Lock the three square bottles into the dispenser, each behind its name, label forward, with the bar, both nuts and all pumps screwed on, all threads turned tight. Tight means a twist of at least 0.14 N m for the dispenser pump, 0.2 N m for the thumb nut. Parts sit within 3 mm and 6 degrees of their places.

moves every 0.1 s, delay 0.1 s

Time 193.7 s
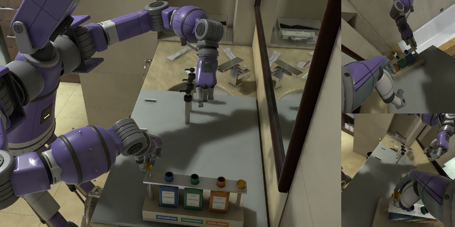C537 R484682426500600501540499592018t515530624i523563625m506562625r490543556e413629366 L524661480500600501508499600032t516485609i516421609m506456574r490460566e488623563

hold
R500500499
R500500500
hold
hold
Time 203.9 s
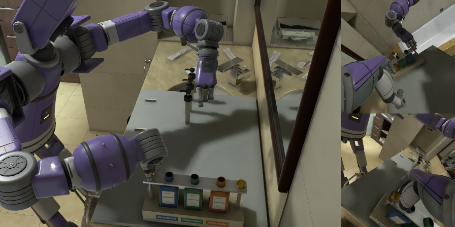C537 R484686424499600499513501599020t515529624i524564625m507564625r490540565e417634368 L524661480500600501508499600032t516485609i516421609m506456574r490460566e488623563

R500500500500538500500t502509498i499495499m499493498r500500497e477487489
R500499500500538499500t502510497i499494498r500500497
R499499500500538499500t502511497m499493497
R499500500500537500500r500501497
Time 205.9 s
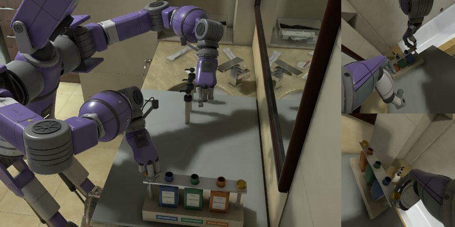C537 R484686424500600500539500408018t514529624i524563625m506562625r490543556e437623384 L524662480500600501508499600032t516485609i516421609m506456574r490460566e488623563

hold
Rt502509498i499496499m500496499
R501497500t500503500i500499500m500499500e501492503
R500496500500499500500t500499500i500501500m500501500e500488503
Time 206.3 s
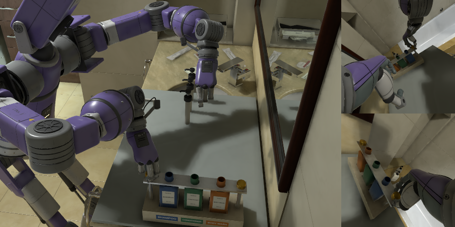C537 R484686424499600500539500408019t515529624i524563625m506562625r490543556e437622385 L524662480500600501508499600032t516485609i516421609m506456574r490460566e488623563

R500497500500492500500t500499500i500501500e495484498
R500499500500481500500t500498499i500502499m500502499
R500501500500466500500t500497500i500503500m500502500
R499501500500455500500t500495500i500505500m500507500r500499502
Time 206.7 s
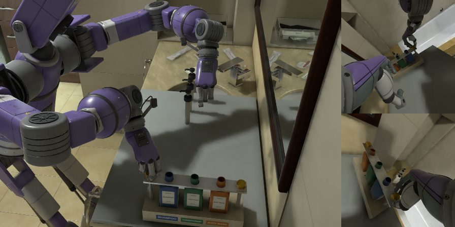C537 R484685424499600500556500417023t514527624i524565624m505564625r490543556e433618381 L524662480500600501508499600032t516485609i516421609m506456574r490460566e488623563

R499500499500449500500i500505501m500507500r500499505
R499499499501446500500r500499505
R500499500501446500500m501502500r500499505e457504473
R500500500501447500500t501500500i500501500r500499505
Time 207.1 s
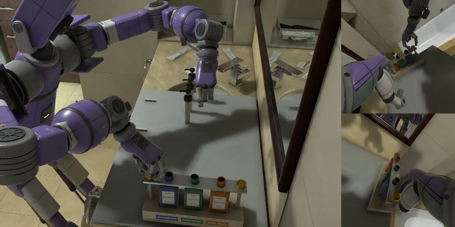C537 R484685424499600499597501477033t514523624i524570625m506571625r490542560e416619369 L524662480500600501508499600032t516485609i516421609m506456574r490460566e488623563

R500500500501453500500r500499505
R500500499501459500500e484497494 Le500500501
R500500499501461500500
R501499499501462500500
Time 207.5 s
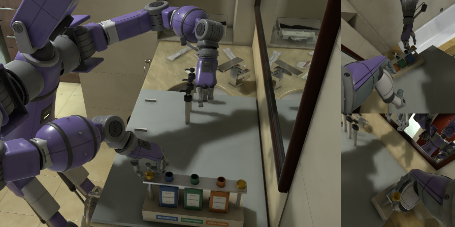C537 R484685424499600499590501543033t515523624i524571625m506571625r490540566e408619365 L524662480500600501508499600032t516485609i516421609m506456574r490460566e488623563

R501500500501463500500e504517499
R501500500501459500500e511530501
R500501500500453501500
R500500500500448501500
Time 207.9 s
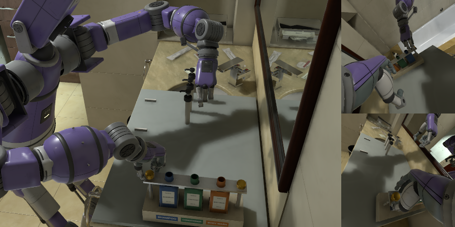C537 R484685424499600499552501585033t515523624i524571625m506571625r490540566e413628366 L524662480500600501508499600032t516485609i516421609m506456574r490460566e488623563

R501500501501446500500
R500500501501458500500
R500500500500479500500
hold
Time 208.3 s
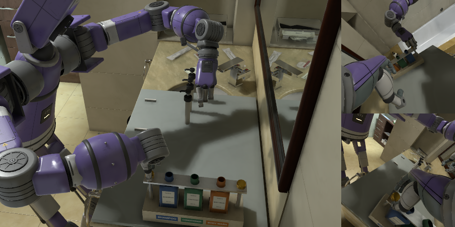C537 R484685424500600500489500599033t515523624i524571625m506571625r490540566e424633372 L524662480500600501508499600032t516485609i516421609m506456574r490460566e488623563

hold
hold
R500502501t500504500i500496500m500495500
R500503501
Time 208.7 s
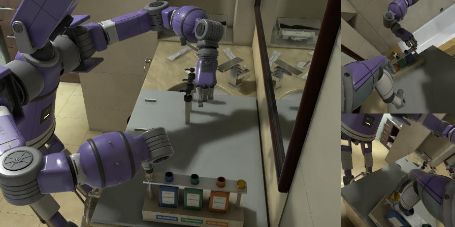C537 R484685424500600500488500599033t515523624i524571625m506571625r490540566e424633373 L524662480500600501508499600032t516485609i516421609m506456574r490460566e488623563

Ri500495500m500495500
Rt500503500i500495500m500495500
Ri500495500m500495500
R500500500500501500500t500503500i500495500m500495500
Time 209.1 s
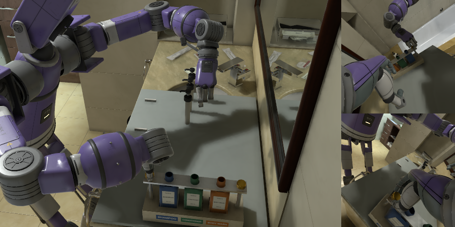C537 R484686424500600500488500599023t515527624i524565625m506565625r490540566e424634373 L524662480500600501508499600032t516485609i516421609m506456574r490460566e488623563

R500500500500506500500t500499500i500499500m500499500e496496497
R500500499500513500500t500505499i499498499m500498499r500500499
R500500499500524500500t501510498i499496499m500496498r500500497
R500500500500533500500t501513497i499494498m499494497
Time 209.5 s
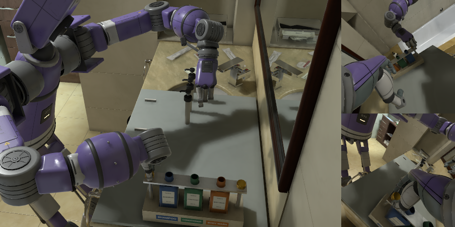C537 R484686424499600499501501600021t515528624i524563625m507563626r490540565e420632370 L524662480500600501508499600032t516485609i516421609m506456574r490460566e488623563

R500500500500537499500t501508498i499496499m499496498r500500497e473489486
R500500500500538499500t501508498m499495498r500500497
R500500499500537500500t502509498i499495499
R500500499500538500500t502511497i499494498m500494497r500501497e484483494
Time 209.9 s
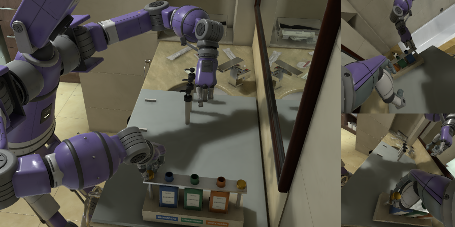C537 R484686424500600499553501585019t515529624i523563625m506563625r490541561e410627365 L524661480500600501508499600032t516485609i516421609m506456574r490460566e488623563

R500500500500537500500r500501497
R500499500501538500500t501512497i499492498m500493498
R500499500501537500500r500501497
R500500500500537499500
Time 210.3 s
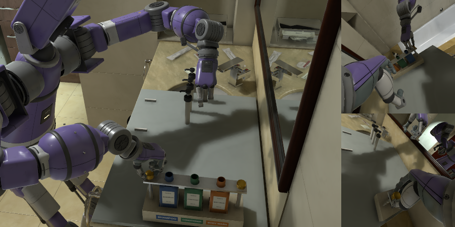C537 R484686424499600500589501545018t515529624i524563625m506563625r490542558e408622365 L524661480500600501508499600032t516485609i516421609m506456574r490460566e488623563

R500500500499538499500
R501499500500539499500e519498509
R501499500500538500500
R500500500500537500500
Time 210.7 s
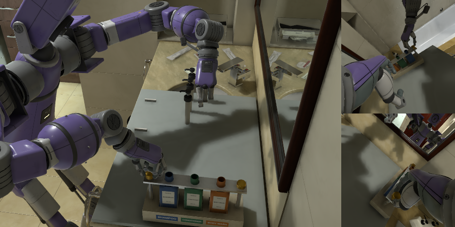C537 R484686424500600500600500492018t515529624i524563626m506563626r490542556e415622368 L524661480500600501508499600032t516485609i516421609m506456574r490460566e488622563

R500500500499538500500e532500519
R500499500499537500500
R500499500499538500500
R500499500500538500500e530502524
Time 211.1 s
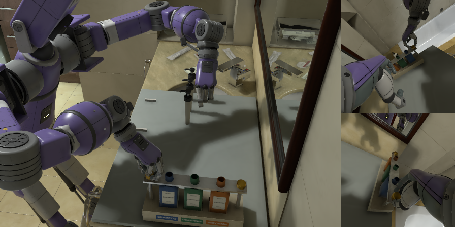C537 R484686424500600500581500441018t515529624i524562626m506562626r490542556e428623376 L524662480500600501508499600032t516485609i516421609m506456574r490460566e488623563

R500500500500537500500e527499524
R500499500499535500500e524490525
R500499501499522500500
R500499500500508500500
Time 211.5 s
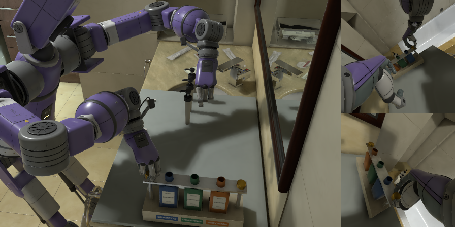C537 R484686424500600499541499409018t514529624i524562626m506562626r490542556e437621385 L524661480500600501508499600032t516485609i516421609m506456574r490460566e488623563

hold
R500499500500500500500
Rt502510498i499495499m500495498r500501500
R500498500t501503499i500498499m500498499r500501500e501494503
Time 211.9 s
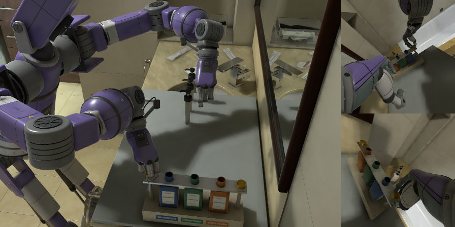C537 R484686424500600500538500408018t514529624i524562626m506562626r490542556e437621385 L524662480500600501508499600032t516485609i516421609m506456574r490460566e488623563

R500497500500499500500t500499500i500501500m500501500r500499500e500489503
R500498500500492500500t500499500i500501500m500501500r500499500e496486499
R500498500500481500500t500498500i500502500m500502500
R500500500500466501500t500498500i500503500m500502500
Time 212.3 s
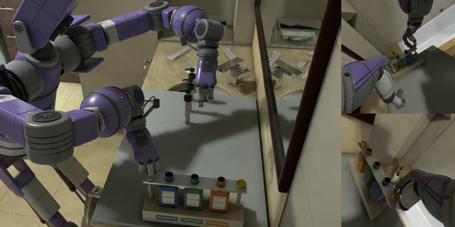C537 R484685424500600500546500411021t514527624i524564626m506564626r490542556e435616384 L524661480500600501508499600032t516485609i516421609m506456574r490460566e488623563

R500500500500455501500t500495500i500507500m500507500r500500501
R499500500500448500500i500507500m500507500r500499505
R499500500501447500500m500505499r500498506e455504467
R499500500501446500500r500498506
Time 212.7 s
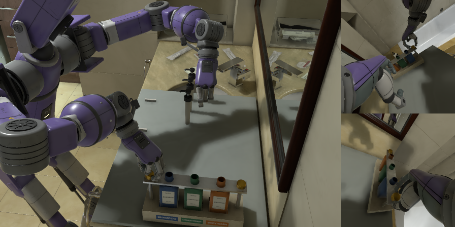C537 R484685425499600499591500459033t514523624i524571626m506571626r490541559e420617372 L524662480500600501508499600032t516485609i516421609m506456574r490460566e488623563

R500500499501448500500r500499505e463499482
R500500499501454500500t501500500
R501499500501458500500
R500500500501463500500
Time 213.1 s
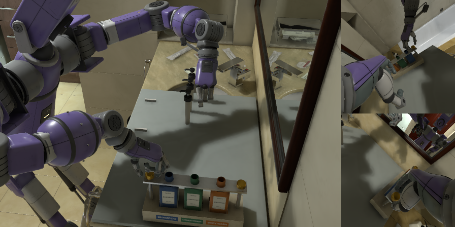C537 R484685424499600499596501529034t515522624i524572626m506571625r490540565e409617366 L524662480500600501508499600032t516485609i516421609m506456574r490460566e488623563

R501500499501463500500r500500501
R501500499501464500500e501521497
R501500500501461500500e509537499
R500501500501454500500
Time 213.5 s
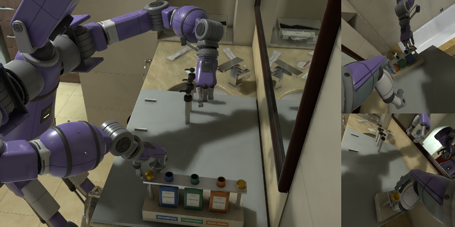C537 R484685424499600499568501574034t515522624i524572626m506571625r490540566e410625365 L524662480500600501508499600032t516485609i516421609m506456574r490460566e488623563

R500500500501449500500
R500500501500448500500
R500500501500454500500
R500500501500474500500
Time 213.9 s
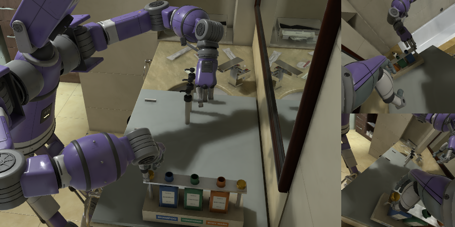C537 R484685424500600500501500600034t515522624i524572626m506571625r490540566e422633371 L524662480500600501508499600032t516485609i516421609m506456574r490460566e488623563

hold
R500500499
hold
R501501500t500504500i500494499m500496500
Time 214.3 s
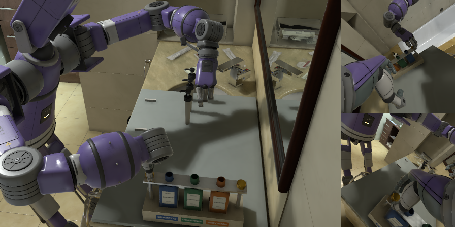C537 R484685424500600500488500599034t515522624i524572626m506571625r490540566e424634372 L524661480500600501508499600032t516485609i516421609m506456574r490460566e488623563

R501502500499499500500
R500503499t500504500i500494500m500496500
Rt500504500i500496500m501496500
Ri500496500m501496500
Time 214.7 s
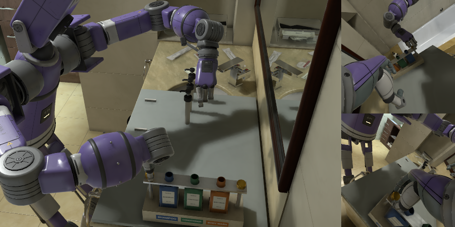C537 R484686424500600499487501599025t515526624i524566625m506567625r490540566e424634373 L524662480500600501508499600032t516485609i516421609m506456574r490460566e488623563

Rt500503500i499500500m500496500
R500500500500503500500t500504500m500498500
R500500500500508500500t500503499i499498499
R500500500500516500500t500507498i499494499m500497499r500501498
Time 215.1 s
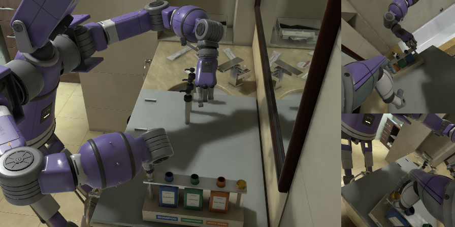C537 R484686424500600499490501600021t515529624i524566625m506565625r490540566e423634372 L524662480500600501508499600032t516485609i516421609m506456574r490460566e488623563

R500500500500527500500t501508498m500496498r500500497e481494488
R500500500500534500500t501508498m499495498
R500500499500537500500t502509498i500494499r500500497
R500500499500538499500t502510497r500500497
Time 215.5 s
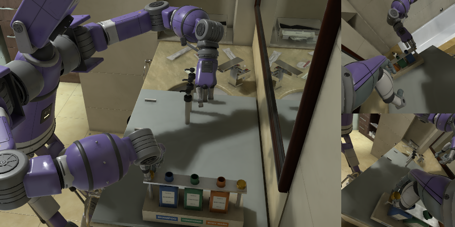C537 R484686424499600499531501595019t515529624i524564626m506564625r490540563e414631367 L524662480500600501508499600032t516485609i516421609m506456574r490460566e488623563

R500500500500537499500t502511497i499493498m500495498e481485492
R500500500500537500500t502512497i498492498r500501497
R500500500500538500500
R500500500500537500500r500501497
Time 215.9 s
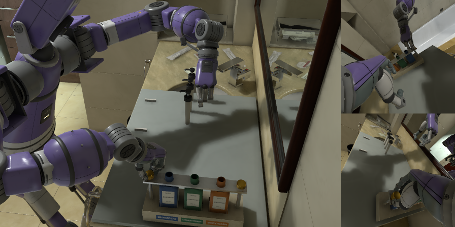C537 R484686424499600498576502565018t515530624i524564626m506563625r490541560e408625364 L524662480500600501508499600032t516485609i516421609m506456574r490460566e488623563

R500500500500538500500r500501497
R501500500500538499500e509498504
R501500500500538499500
R501499500500538499500r500501499
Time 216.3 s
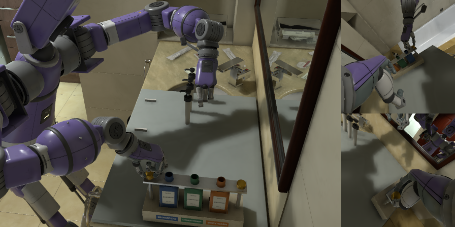C537 R484686424499600499599501516018t515530624i524563626m506563625r490542556e411624366 L524662480500600501508499600032t516485609i516421609m506456574r490460566e488623563

R501499500500538499500e526499514
R501500500500538499500
R501500500500538500500e532497520
R501500500500537500500
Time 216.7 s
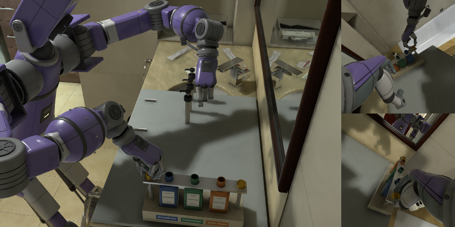C537 R484686424500600500592500461018t515529624i524563626m506562624r490543556e422624372 L524661480500600501508499600032t516485609i516421609m506456574r490460566e488623563

R501499500499537500500
R501500500499538500500e530502524
R501500500500538501500e528491527
R501500500500533501500e522485524
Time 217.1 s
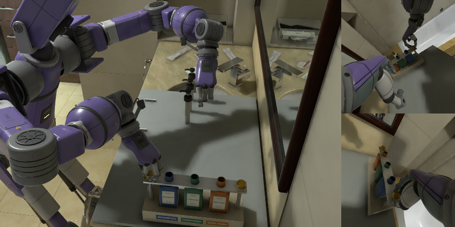C537 R484686424500600500559500419018t514529624i524563626m506562624r490543556e434623382 L524661480500600501508499600032t516485609i516421609m506456574r490460566e488623563

R501499500499518500500
hold
hold
hold
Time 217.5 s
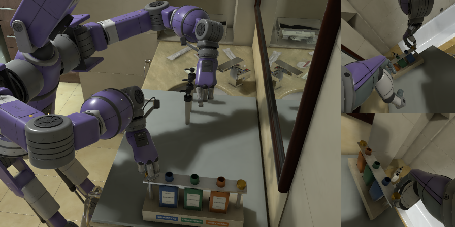C537 R484686424500600499539499408018t514529624i524563626m506563625r490543556e437621385 L524662480500600501508499600032t516485609i516421609m506456574r490460566e488623563

R501499499t502508498i499496498m500498499e500494501
R501498499500499501500t500501500i500499500m500499500e499489501
R501497500500492501500t500499500i500501500m500501500e496486499
R500498500500481501500t500499500i500502500m500502500
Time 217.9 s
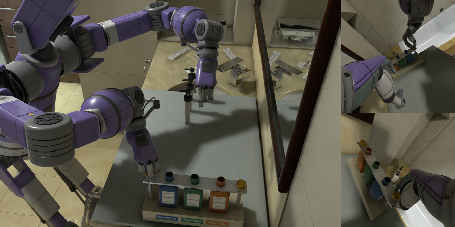C537 R484685424500600499540499409020t513527624i524563626m506563625r490543556e437617385 L524661480500600501508499600032t516485609i516421609m506456574r490460566e488623563

R499501499501466501500t500499500i500503500m500503500
R500501499501455501500t500498500i500504500m500503500
R499500499501448500500t501494500i500508500m500506500r500499503
R499500500501446500500t501494500i500506500r500498506e456503469
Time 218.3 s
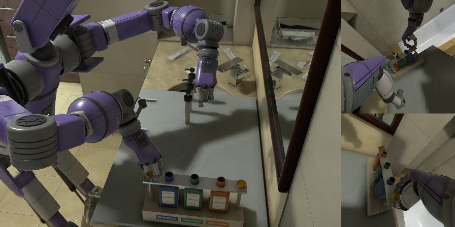C537 R485685424499600499581500441026t513525624i524566626m506566625r490543556e425617375 L524662480500600501508499600032t516485609i516421609m506456574r490460566e488623563

R499500500500447500500t501497500m500504501r501497507
R500500500500447500500t501500500r500499506
R500500500501452501500r500500504
R501499499502458500500r500500503e484495494 Le501500500
